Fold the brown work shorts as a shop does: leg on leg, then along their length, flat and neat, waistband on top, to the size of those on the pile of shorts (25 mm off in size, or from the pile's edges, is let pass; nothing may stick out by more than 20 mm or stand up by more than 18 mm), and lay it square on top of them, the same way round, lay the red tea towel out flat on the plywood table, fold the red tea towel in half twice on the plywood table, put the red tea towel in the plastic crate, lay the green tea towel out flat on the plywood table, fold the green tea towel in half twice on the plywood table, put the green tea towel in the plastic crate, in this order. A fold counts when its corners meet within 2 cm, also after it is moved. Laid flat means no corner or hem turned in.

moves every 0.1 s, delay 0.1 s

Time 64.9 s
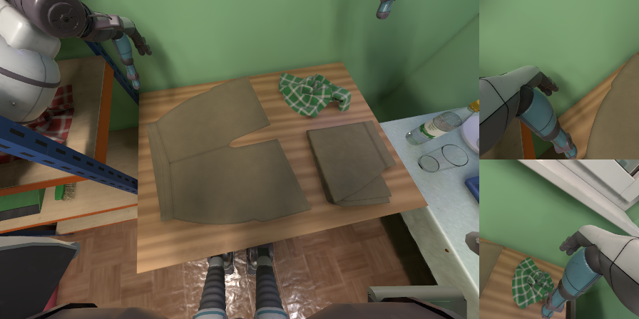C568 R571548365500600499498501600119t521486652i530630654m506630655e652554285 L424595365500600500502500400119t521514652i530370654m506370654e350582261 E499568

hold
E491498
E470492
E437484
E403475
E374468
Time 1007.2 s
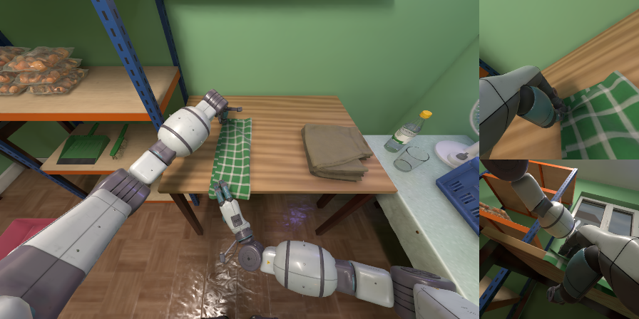C551 R481661330460537584485407534072t521512653i530604655m506605655e614634248 L480648433499599514507514401000t519449653i531438655m505444652e417609303 E500552

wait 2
Rm500497500
Ri500497500
R501502499
R501502497i500497501
R501501496
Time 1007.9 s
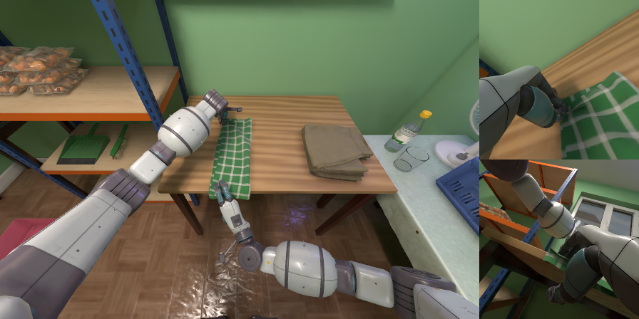C551 R481661329460537584485407534071t521512653i530604654m506604655e614634248 L480648433499599514507514401000t519449653i531438655m505444652e417609303 E500552

R500501495m500496499
R500502495
R500502495
R501502495
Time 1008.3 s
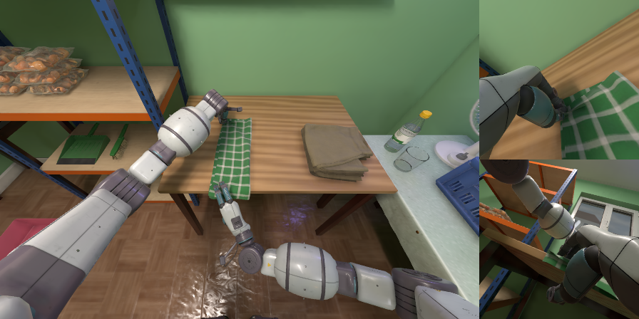C551 R481661328460537584485407534071t521512653i530604655m506603654e614634247 L480648433499599514507514401000t519449653i531438655m505444652e417609303 E500552

R501501496i501497499
R500501497
R500502497m501496500
R500502498i500497500
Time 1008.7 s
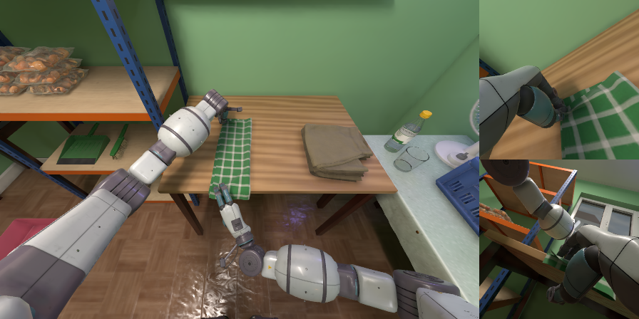C551 R482661326460537584485407534070t521512653i530603654m506603654e615634246 L480648433499599514507514401000t519449653i531438655m505444652e417609303 E500552

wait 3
Ri499497500
Lt507466484i497525488
L500504501498500500500t506475489i498518492m502502498
Rm500496499 L500504502496500500500t503497497i499499499m501486503
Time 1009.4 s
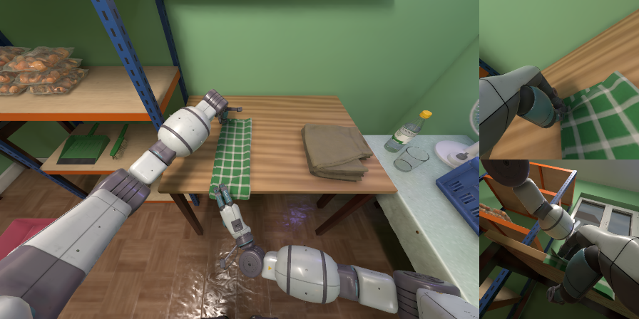C551 R482661326460537584485407534070t521512653i530603654m506603655e615634246 L480648433499599514507514401000t519449653i531438655m505444652e417609303 E500552

L499504503495500500500t504516501i501489499m500477502
L499503504495500500500t504520501i503481500m499477503
R500502500499500500500 L499503505495500500500t505521502i502478500m500486501
Ri500498500 L500503504495500500500t503518502i501488500
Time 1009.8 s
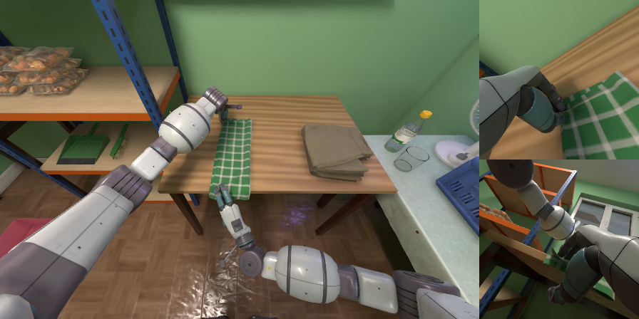C551 R482661326460537584485407534070t521512653i530603654m506603654e615634245 L480648433499600508507508401012t520456652i529427654m505422655e419606306 E500552

L500503504t503514501i500498499
Rm499497500 L500504503498500500500t502510501i499502500
L500503503
L500503503
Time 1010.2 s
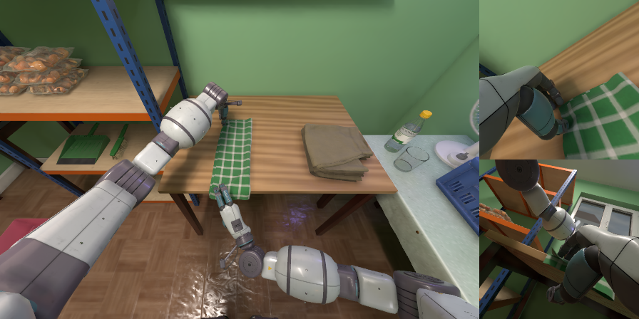C551 R481661325460537584486407534070t521512653i530603654m506603654e615634245 L480648435500600503507503400034t522471652i530416654m505417655e422604308 E500552

Ri500498501m500496500 L500503503t501503501i500501500
L500502503t501501501
Lt501499501
L500503502t501497501
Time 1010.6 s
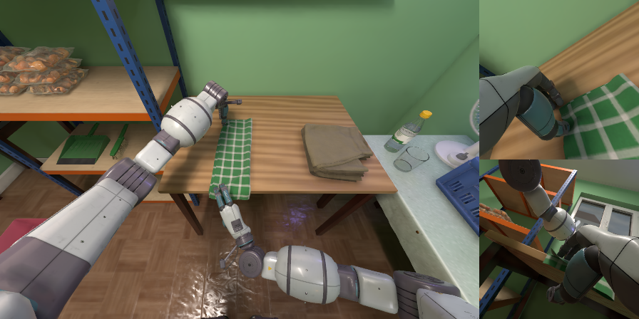C551 R482661325460537584486407534071t521512653i530603655m505604655e615634245 L480648436499600503507503400037t522474653i530417655m505417655e423603309 E500552

Rm500496499 Lt501495500
Ri500497499 Lt501494500
Lt500493499
Lt500494499
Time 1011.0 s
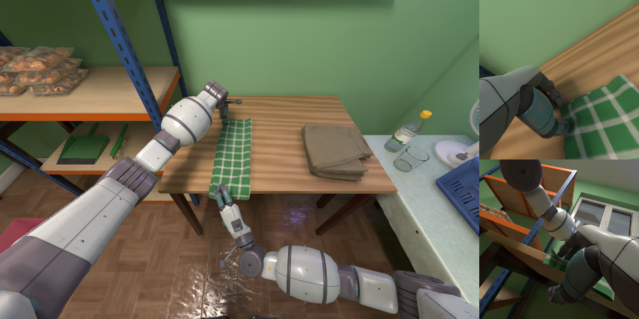C551 R481661325460537584486407534070t521512653i530603655m505603655e615634246 L480648436500600503507503400035t522472654i530417655m505417655e423603309 E500552

Lt500494499
L499503500
hold
hold
hold
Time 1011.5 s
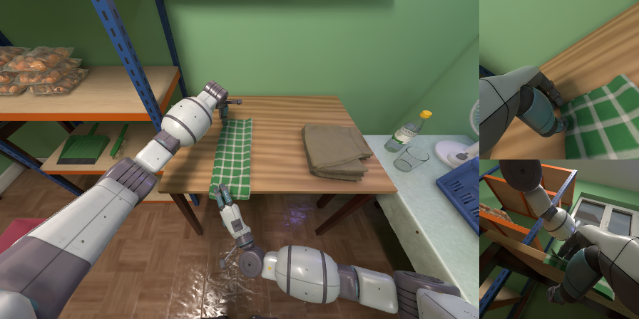C551 R481661325460537584485407534070t521512653i530603654m506603654e615634245 L480648436500600503507503400029t522466653i530417655m505417655e423603309 E500552

Ri501498500m501496499
R500500500 L499500501
R500497500m501496500 L499493501t499499500
R500494500i500498500m500497500 L500486501
R500492500 L500481500t499501500
R500493500i499501500m499501500 L500484499t500502500
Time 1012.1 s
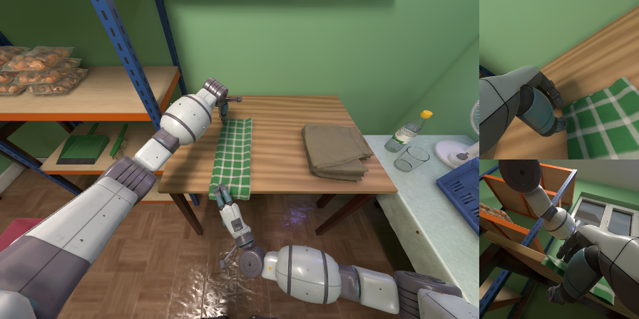C551 R481659325460537584485407534068t521512653i531601654m506600654e615634245 L480644436500600503507503400028t521465653i530417655m505417655e422602309 E500552

Ri499502500m500503500
Rm500503500 L500498500
R501500501i500501500
hold
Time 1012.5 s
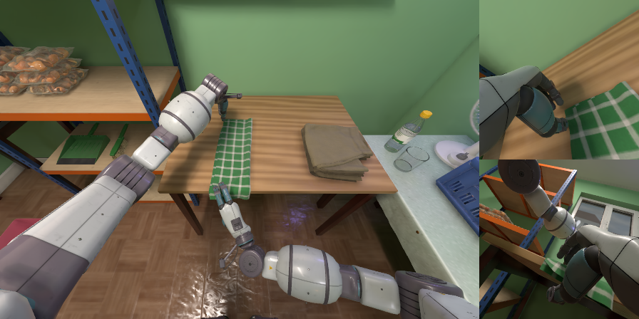C551 R481658325460537584485407534070t521512653i530603654m506603654e615634245 L480641436499600503507503400030t521467653i530417655m505417655e422601310 E500552

hold
hold
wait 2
R500499500t500497500i500503500m500503500 L497494493501501500500t500503500i500497500m501497499
Rt500494500i500507500m500506500 L494486486502502500500t500506500i500494500m501494499
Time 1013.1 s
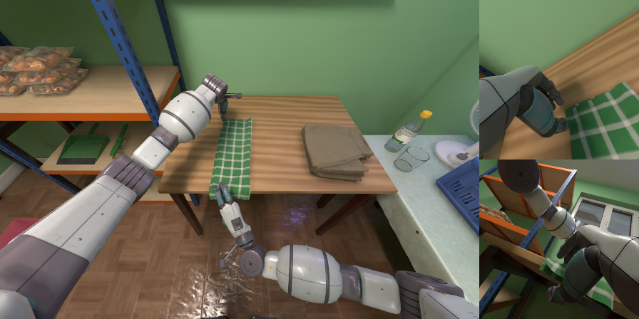C551 R482657325460537584485407534070t521512653i530603654m506603654e616634245 L480641436499600503507503400030t521467653i530417655m505417655e422601310 E500552

R499497499t500494500m500506500 L490476477503503500500t500509500i500491500m500491500
R499497499 L489472471504504499500t500510500i500490500m500490500
R500497500 L488471468504505499500t500511500i500489500m500489500e464505482
R501498500501500500500 L488475466503505500500t500511500i500489500m500489500e465504482
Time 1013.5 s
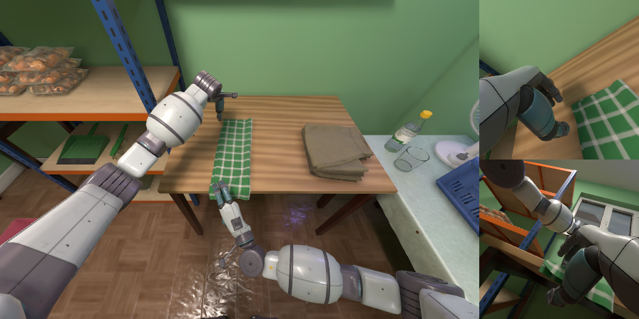C551 R481656325460537584485407534082t521507653i530610654m506609654e616634245 L476631427500600509502509400052t521478653i530406655m506406654e412604305 E500552

R500498500 L490479466503505500500t500512500i500489500m500489500e467504481
R500499500 L491486464504505500500t500511500i500490500m500489500e469507478
R501499500 L492490463505505499500i500493500m500493500e469508474
R502499500 L492494461506505499500
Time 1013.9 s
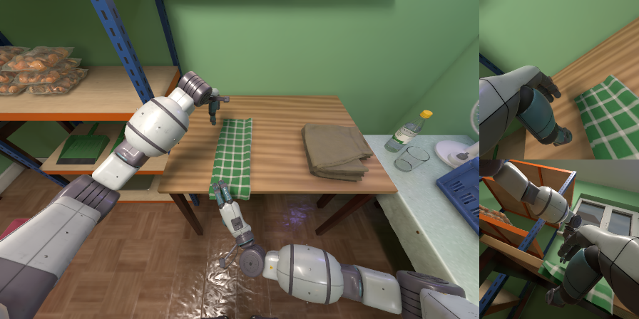C551 R482655325460537584485407534083t521506653i530610654m506610654e616633245 L472623413501599515495515401080t521492653i530392655m506392654e398606296 E500552

R504500499 L492496459506505498500
R506500499501500500500 L492498457506505498500
R509500499 L492498456507505499500
R510500499 L492498455507505499500e467504462
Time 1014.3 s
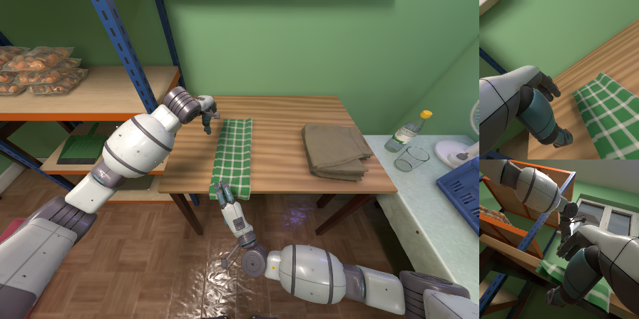C551 R484655325460536584485407533083t521506653i530610654m506610654e617633245 L469621396504597525489525404083t521494653i530390655m506390654e386611283 E500552

R511500499501500500500 L492498455507506498500e466501461
R512500499 L492498455507506498500e467499459
R512500499 L492500455506505498500e469498458
R513499499 L492499456507505499500
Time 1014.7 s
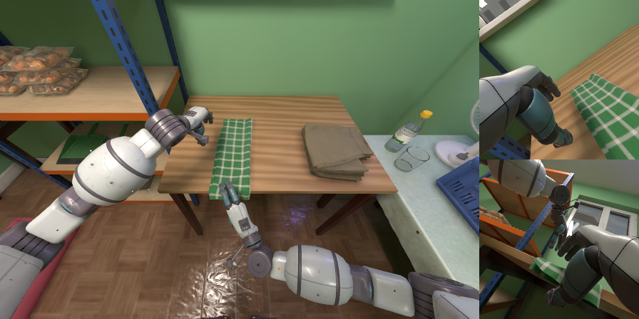C551 R488655325460535584485406532083t521506653i530610654m506610654e621631244 L466620378508593535482536408083t521494653i530390655m506390654e373612266 E500552

R513501499501500500500 L492500456507505499500
R512500499 L493500457507506498500
R511501499 L494501459507506498500
R510500499 L494502460507505498500
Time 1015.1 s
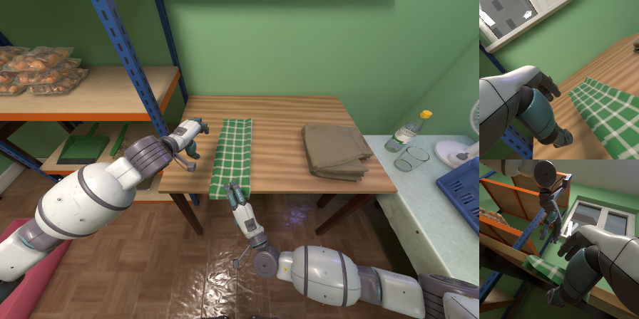C551 R493655324460535585485406531083t521506653i530610654m506610654e625628243 L463619361513589544477545414083t521494653i530390655m506390654e361610248 E500552

R509501499501500500500 L496503460509504497500e480492452
R508500499 L498505460510503495500e482491449
R507501499 L501508461511503494500e489497447
R506500499 L504509462511503494500
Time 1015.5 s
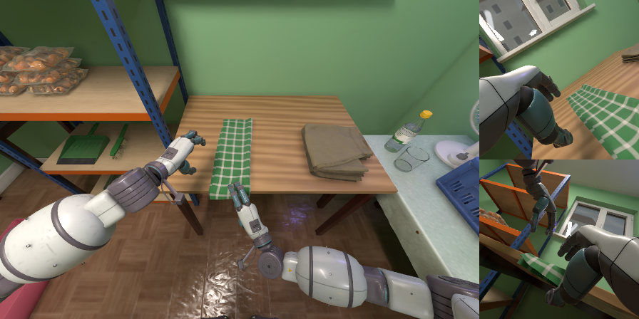C551 R497655324459534585485406531083t521506653i530610654m506610654e628626242 L462620345520582554475558422083t521494653i530390655m506390654e353607229 E500552

R506501499 L506512463510503494500
R506499500 L508513464510502494500
R506500500e504496502 L509515465510502494500
R505500499 L511517467510502494500
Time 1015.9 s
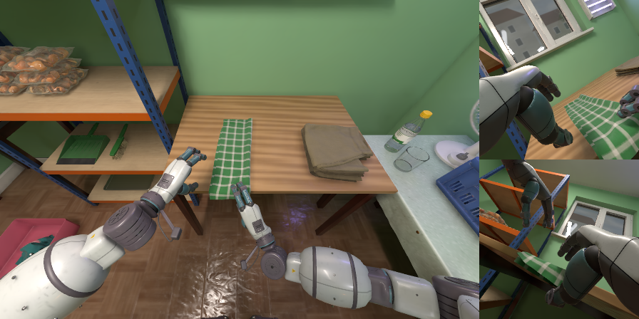C551 R499655324459534585485406531083t521506653i530610654m506610654e630624242 L465624330528571564478570432083t521494653i530390655m506390654e356611205 E500552

R506500499 L511518469511502494500
R505500499 L510519474510501494500
R505500500 L509519480509501495500
R504500500 L509519485508502495500
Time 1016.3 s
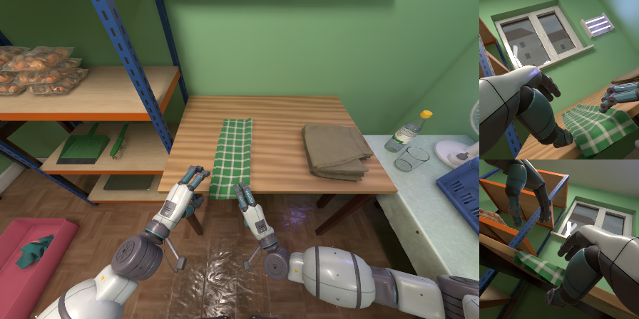C551 R501655324459534585485406531083t521506653i530610654m506610654e632623242 L469629319535559573482581444084t521494653i530390655m506390654e377624174 E500552

R504500500 L508521489509502496500
R504500500 L507524492510501496500e588520462
R505500500 L506526495510501497500e583517475
R505500500 L506530497510500498500e574513486
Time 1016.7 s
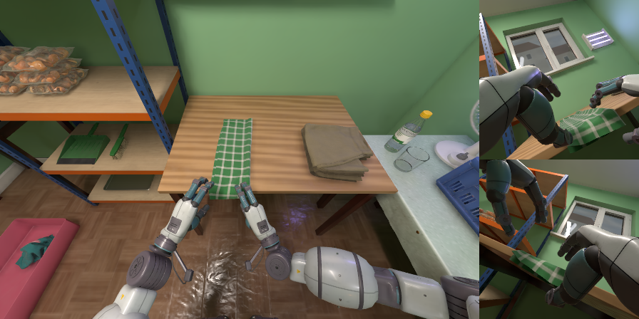C551 R503655324460534585485406531083t521506653i530610654m506610654e633622242 L472638315539546580486589456084t521494653i530390655m506390654e411633154 E500552

R504500500 L506534498510500499500e558510495
R503500500 L504531498508500500500e533507502
R502501500 L502523499506500500500e511505505
L501512500e500503504
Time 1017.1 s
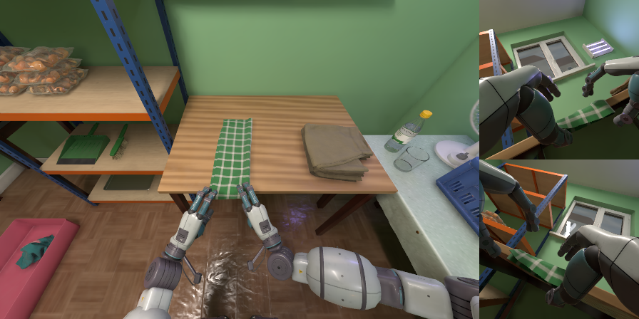C551 R505655323460534585485406531083t521506653i530610654m506610654e634621241 L474649314539535585486594468084t521494653i530390655m506390654e435638151 E500552

Le498501502
hold
hold
R500501500502501500500 L500502503501501500500
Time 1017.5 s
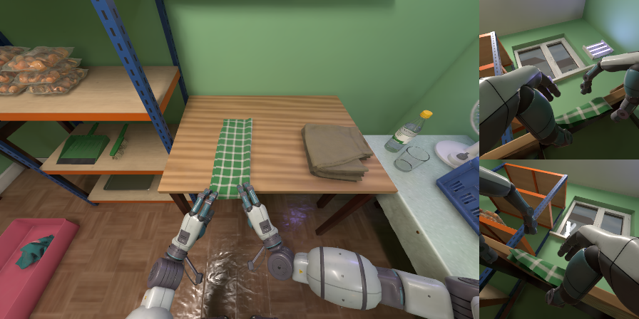C551 R505655323460534585485406531083t521506653i530610654m506610654e634621241 L474651314539534586487594469084t521494653i530390655m506390654e436638152 E500552

R500502500505501500500 L500504506504501500500e500505509
R499503500508500500500 L501507509506500501500e503508514
R499504500511500500500 L502508511507500501500e505509516
R499504500512500500500 L503508513508500501500e505511519
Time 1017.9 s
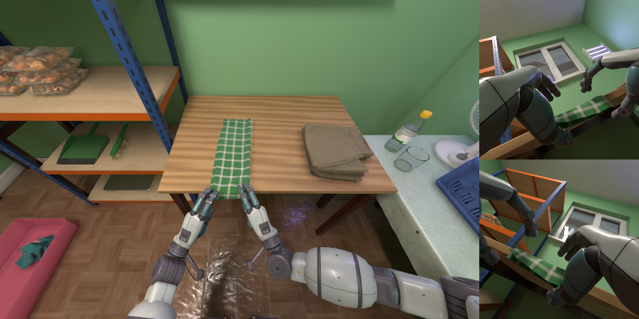C551 R505656323460527588485404523083t521506653i530610654m506610654e633622241 L475653316540529587486596475084t521494653i530390655m506390654e436640155 E500552

R499503501512500500500 L503505514508500500500e503510521
R499502503511500500500 L503504514508500500500e497510521
R498502505511500500500 L503502515507500500500e492509522
R498503507511500500500 L502501517507500500500e488509524
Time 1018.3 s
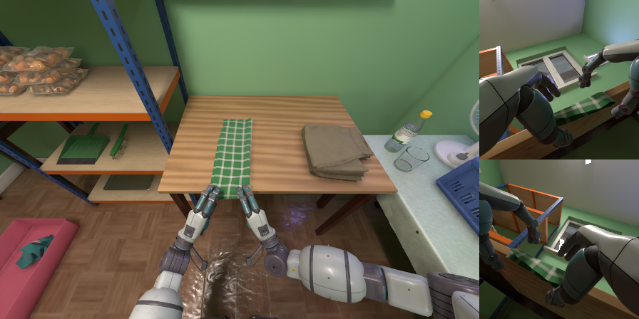C551 R504656324460512591486401507083t521506653i530610654m506610654e628625244 L476654322540519590485598486084t521494653i530390655m506390654e437644163 E500552

R498501510512500500500 L503500517507500500500e488508525
R498500510511500500500 L503500515506500500500e490507522
R499499509510500500500 L502499512505500500500e493506518
R499494505506500500500 L501494507504500500500e492503511
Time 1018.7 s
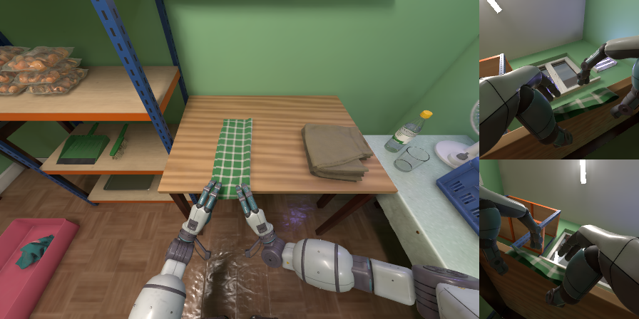C551 R504656328460497592486401491083t521506653i530610654m506610654e624627248 L477654329539510591486599495084t521494653i530390655m506390654e433647172 E500552

R499489502 L501491503e490500505
R500487501 L501489501e488498501
R500489500 L501491500e489498501
L500495500e492499500
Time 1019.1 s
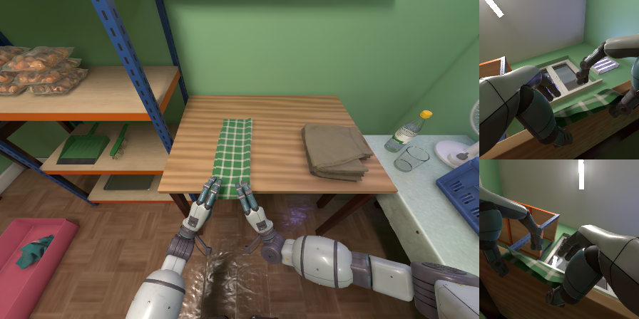C551 R504652329460494591486402487083t521506653i530610654m506610654e623627250 L477651330539508592485599498084t521494653i530390655m506390654e429648176 E500552

Le497499500
hold
R500499500
R500500500
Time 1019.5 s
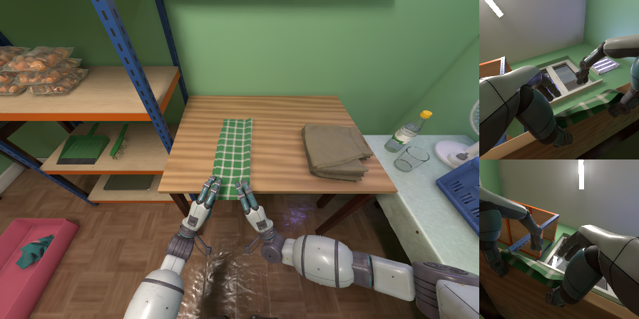C551 R503651329460494591486402487083t521506653i530610654m506610654e624627250 L477650330539508592485599498084t521494653i530390655m506390654e427648176 E500552

hold
hold
R500499499 L500498499
R500498498501501500500 L501497498e492498498
R499497495500501500500 L501497495499500500500e488497497
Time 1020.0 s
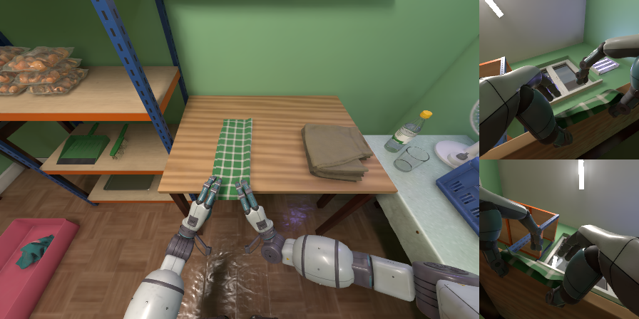C551 R503651329460494591486402487083t521506653i530610654m506610654e624627249 L477649330539508592485599498084t521494653i530390655m506390654e427648175 E500552

R499496493498500500500 L500498493e488496494
R500495492496500500500 L500498491498500500500
R501495492495500500500 L500497492497500500500
R500494493493500500500 L501496493496500500500
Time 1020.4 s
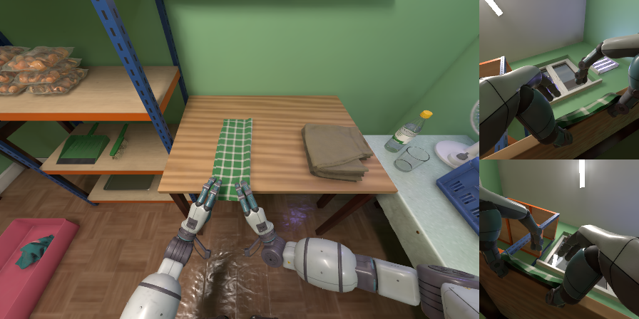C551 R503649326461497592486401490084t521506653i530610654m506610654e625626248 L478648327539510591485599495084t521494653i530390655m506390654e423646173 E500552

R500493495492500500500 L500494495496500500500
R500493498491500500500 L500494497495500500500
R501493500491500500500 L500494499495500500500
R501493502491500500500 L500494500495500500500
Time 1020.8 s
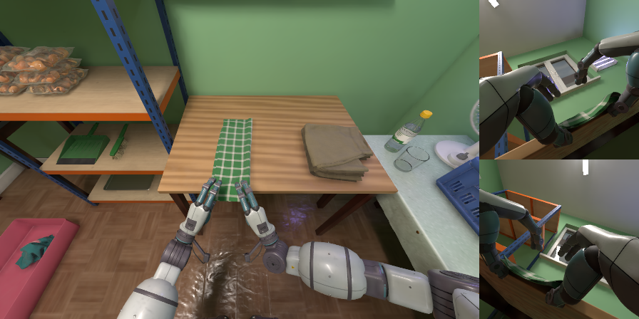C551 R503647325461508592485401502084t521506653i530610654m506610654e629624245 L478647325539516590485598489084t521494653i530390655m506390654e421644170 E500552

R500493502491500500500 L500494500495500500500
R500493502491500500500 L500494501494500500500
R500493502492500500500 L500493501494500500500
R500493503492500500500 L500493502493500500500
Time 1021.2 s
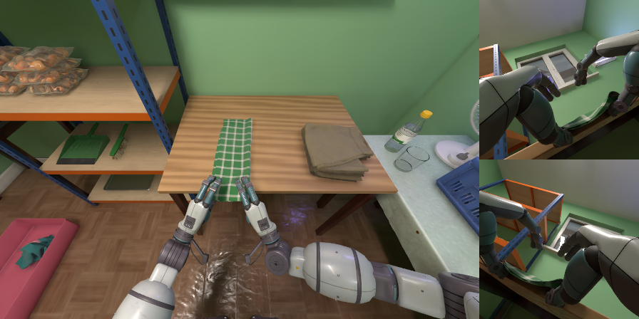C551 R503644325461519590485402515083t521506653i530610654m506610654e632622243 L478644326540523589486597481084t521494653i530390655m506390654e418643168 E500552

R500493503491499500500 L500494502493500500500
R500493503492500500500 L500494502494500500500
R501494503493500500500 L500495502495500500500
R500495502494500500500 L500495502496500500500
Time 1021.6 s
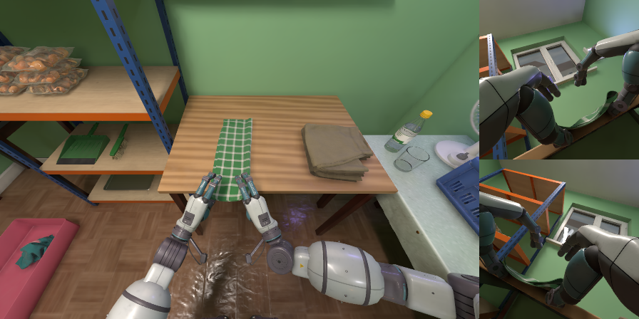C551 R503642326461530587485404526083t521506653i530610654m506610654e635620242 L478642326540531586485595472084t521494653i530390655m506390654e414642168 E500552

R500496502496500500500 L500496502497500500500
R500498501498500500500 L500498501498500500500
R500500500
hold
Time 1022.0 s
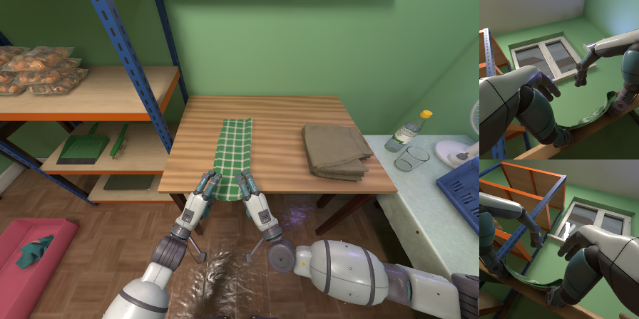C551 R503641327461534585485406531083t521506653i530610654m506610654e636619242 L478641327540535585485594469084t521494653i530390655m506390654e412641168 E500552

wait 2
R500501500t500504500i500497500m500498500 L500501500t500497500i500502500m500502500
Rt500507500i500495500m500495500 Lt500494500i500505500m500505500
R500502499t500507500i500494500 L499502499m500505500
R500503499t500506500i500495500m500495500 L499503499t500496500i500505500m500505500
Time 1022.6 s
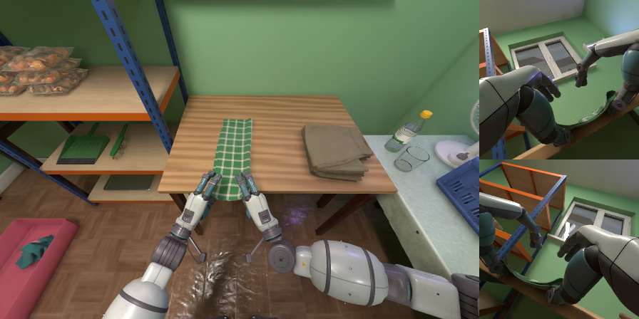C551 R503641327461534585485406531075t521510653i530606654m506606654e636619242 L478642327540535585485594469076t521490653i530393655m506393654e412641168 E500552

R501504499t500505500i500495500m500495500 L499504499t500496500i500505500m500505500
R501504499t500504500i500495500m500495500 L500503499i500505500m500505500
R501504499t500504500i500495500m500495500 L500503499t500496500i500505500m500505500
R500503499t500504500i500495500m500495500e500499503 L500504499t500496500i500505500m500505500
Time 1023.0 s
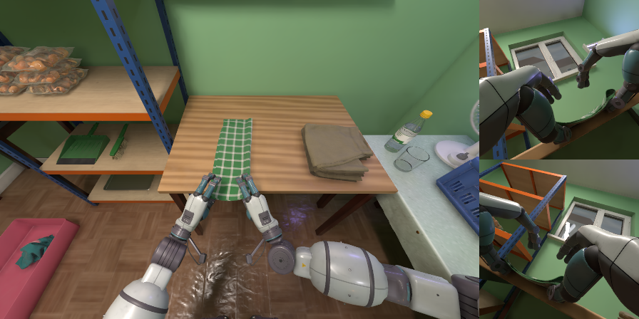C551 R504643326461534585485406531063t522516653i530600654m506600654e636619241 L477643326540534585485594469066t521486653i530399655m506399654e412641168 E500552

R500503499t500504500i500495500m500496500 L499504499t500496500i500505500m500505500
R501503499t500504500i500495500m500495500 L499504499t500496500i500505500m500505500
R501504499t500503500i500495500m500496500 L499503499t500496500i500505500m500505500
R501503499t500504500i500495500m500496500 L500503499t500496500i500505500m500505500
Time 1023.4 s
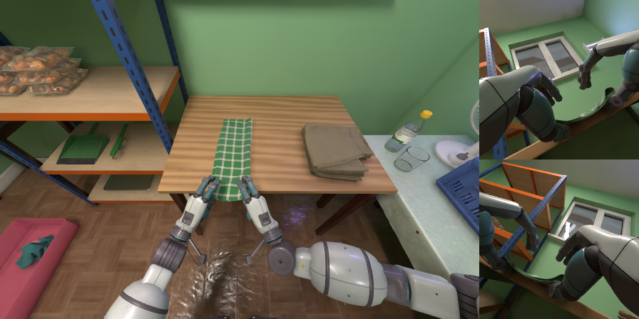C551 R504644326461534585485406531052t522521653i530593655m506594654e636619242 L477644326540535585485594469055t521481653i530406655m506406654e413641167 E500552

R500503499i500495500m500496500 L500503499t500496500i500505500m500505500
R500503499t500504500i500495500m500496500 L500503499t500496500i500505500m500505500
R500503499t500504500i500495500m500496500 L499503499t500496500i500505500m500505500
R501503499t500504500i500495500m500496500 L499503499t500495500i500505500m500505500
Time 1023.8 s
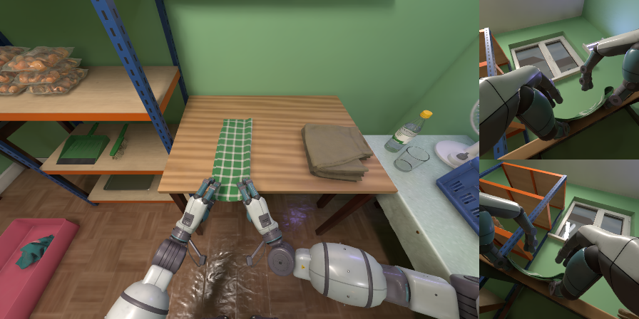C551 R504646325461534585485406531043t522525653i530587654m506589654e635619242 L477646326540535585485594469044t521476653i529412655m506412654e413641167 E500552

R501503499t500504500i500495500m500496500 L499503499t500495500i500505500m500505500
R501504499t500504500i500495500m500496500 L500504499t500495500i500505500m500505500
R500504499t500504500i500495500m500496500 L500504499t500495500i500505500m500505500
R500504499t500504500i500495500m500496500 L500504498t500495500i500505500m500505500
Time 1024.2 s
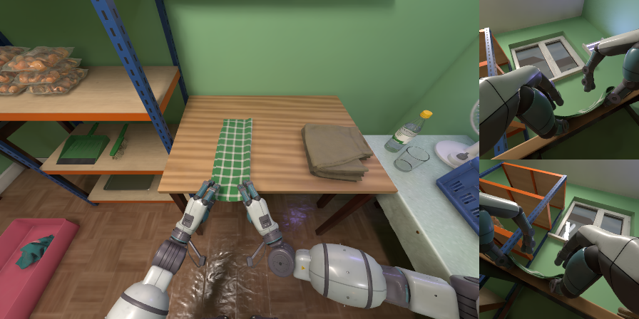C551 R504647325461534585485406531032t522530653i529580655m506584654e635619241 L477647325540535585485594469032t521471653i529418655m506418654e413641167 E500552

R500503499t500504500i500495500m500496500 L499503498t500495500i500506500m500505500
R501503499t500504500i500495500m500496500 L499503499t500495500i500506500m500505500
R500503499t499504500i500495500m499496500 L499503499t500495500i500506500m500505500
R500504499t499504500i500495500m499496500 L500504499t500494500i500506500m500505500
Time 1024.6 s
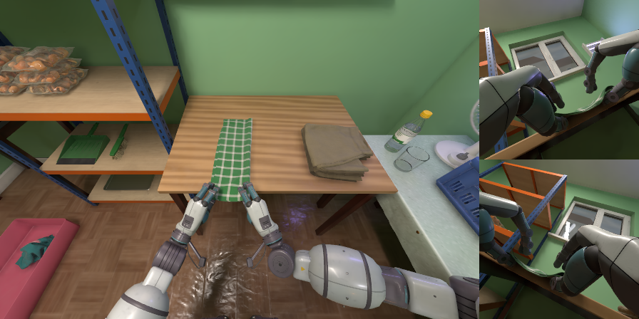C551 R505648325461534585485406531022t522534653i529574655m506579654e635620241 L476648325540535585485594469019t521465654i529426655m506425655e413640166 E500552

R500503498t500505500i500495500m500496500 L500504499t500494500i500506500m500505500
R501503498t500505500i500495500m500496500 L500503499t500494500i500506500m500505500
R501503499t500505500i500494500m500496500 L499503499t500494500i500506500m500505500
R500504499t500505500i500494500m500496500 L499503499t500494500i500507500m500505500
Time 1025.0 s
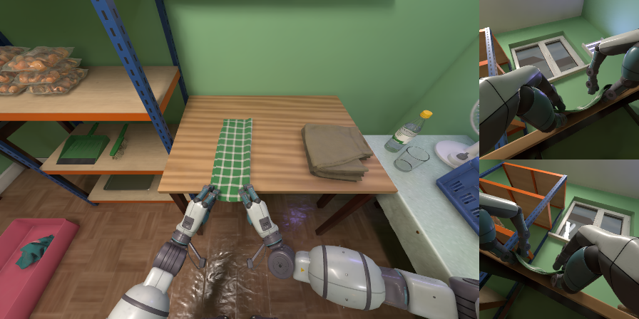C551 R505650324461534585485406531011t521540653i529568655m506574654e635620241 L476650324540534585485594469005t522457654i529433655m506431655e414640166 E500552

R500503499t500505500i500494499m500495500 L500503499t500494500i500506499m500505500
Rt500505500i500495499m500495500 L500502499t500493500m500506500
R501501500t500505500m500495500 Lt500490497i500508497m500503498
Rt500506500m500495500 Lt502475491i499516493m500509495
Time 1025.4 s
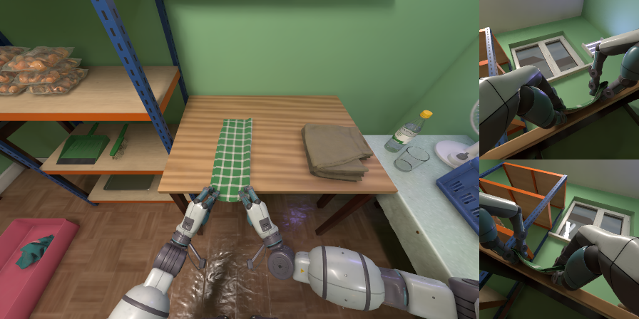C551 R505650324461534585485406531002t521544654i530564655m506568654e635620240 L476651324540534585485594469000t522456655i530436655m506435656e414640166 E500552

Rt500508499m500495500 Lt504463484i498525489m501513493
Rt500503499m500495500 Lt505459481i498527487m501515492
Rt501511497i500492498m500497499
Rt502525491i499483493m501493496 Lm502514493
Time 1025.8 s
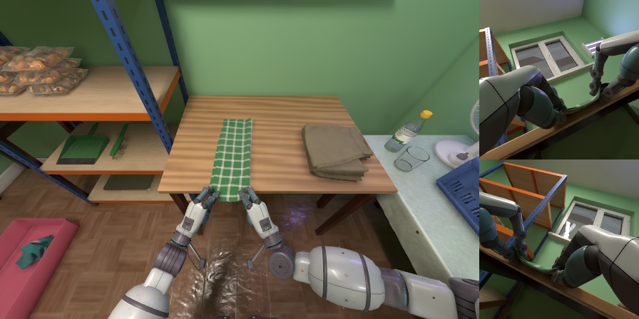C551 R505651324461534585485406531000t521544654i530564655m505564655e635620240 L476651324540534585485594469000t522454654i531437655m504436655e414640166 E500552

Rt504537485i498475489m501490494
Rt505541482i498473487m501489493
Lt504460482
hold
hold
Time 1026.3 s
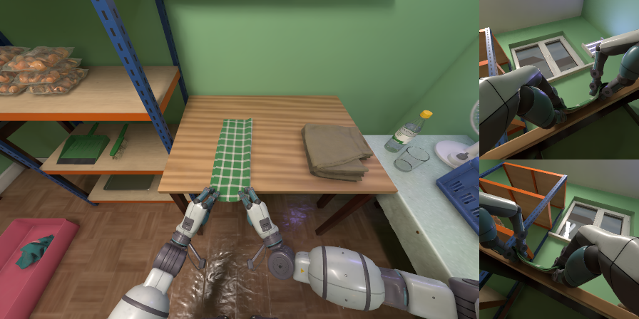C551 R505651324461534585485406531000t522547654i531564655m505563654e635620240 L476651324540534585485594469000t522454654i531437655m508436655e414640166 E500552

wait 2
R500494501497500501500 L500494501498500500500
R500487502495500501500 L500487502495500500500
R501479503492500500500 L499479504492500500500
R501476504490500500500e511487503 L499476505490500500500
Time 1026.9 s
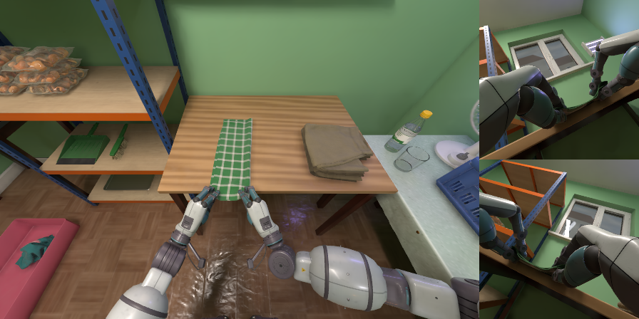C551 R505648324460537584486407534000t522547654i531564656m505563654e636619240 L476648324540537584485593466000t522453654i531437655m508436655e412640166 E500552

R501474506488500500500e511486505 L499475506489500500500
R501476507488500500500e509488507 L500476507488500500500
R501478508488500500500e508490507 L500478509488500500500
R502478509489500501500e507489510 L500478510489501500500
